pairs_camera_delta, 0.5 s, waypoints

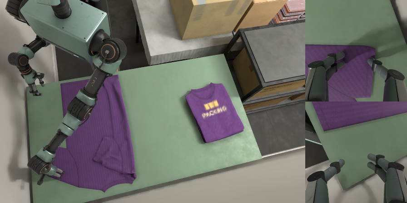R -671 -73 1351, 10 61 79, -3 79 -61, 55, tips 0 -36 145, 12 35 146, -12 35 147. L -545 388 1248, -9 42 90, -93 -35 7, 55, tips 0 36 146, 12 -36 147, -12 -36 147. Base. Camera 1364, 8 -33 -94

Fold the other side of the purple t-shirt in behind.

R: position x=+0 y=+0 z=+0 rotation rx=+0.0 ry=-0.1 rz=+0.0 grip=+1 thumb thumb_x=+0 thumb_y=+0 thumb_z=+0 index index_x=+0 index_y=+0 index_z=+0 middle middle_x=+0 middle_y=+1 middle_z=+0 | L: position x=+1 y=+3 z=+4 rotation rx=-0.1 ry=+0.0 rz=+0.0 grip=-13 thumb thumb_x=+0 thumb_y=-8 thumb_z=-2 index index_x=+0 index_y=+5 index_z=-1 middle middle_x=+0 middle_y=+6 middle_z=-1 | base forward=+0 left=+0 turn_left=+0.0
